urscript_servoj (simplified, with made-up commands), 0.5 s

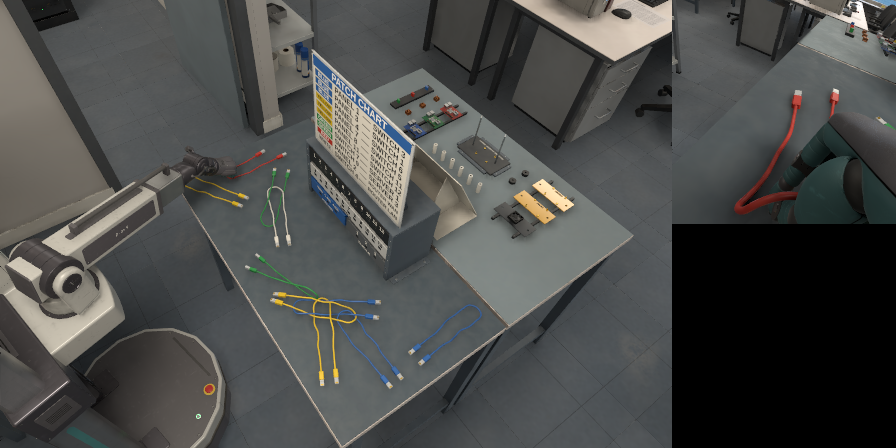R joints -12 78 86 -2 -37 34, 716 173 20, 8 33 -94, 97 -24 -1, 0, tips 12 42 122, 18 48 119, 7 33 71, -7 29 64, -17 31 57. Torso joints 704. Base. Camera 62 -990 1400, 44 40 -80, 67 -74 0
servoj([-0.2158, 1.3577, 0.086, -0.0302, -0.6437, 0.5965])
rq_move(255)
set_thumb([0.012, 0.042, 0.122])
set_index([0.018, 0.048, 0.119])
set_middle([0.007, 0.033, 0.071])
set_ring([-0.007, 0.029, 0.064])
set_little([-0.017, 0.031, 0.057])
set_torso([0.704])
set_base([0.000, 0.000, 0.0000])

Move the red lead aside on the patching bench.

servoj([-0.2147, 1.3577, 0.086, -0.0279, -0.6446, 0.5941])
set_thumb([0.020, 0.074, 0.104])
set_index([0.023, 0.023, 0.104])
set_middle([0.007, 0.033, 0.070])
set_ring([-0.008, 0.029, 0.063])
set_little([-0.016, 0.031, 0.057])
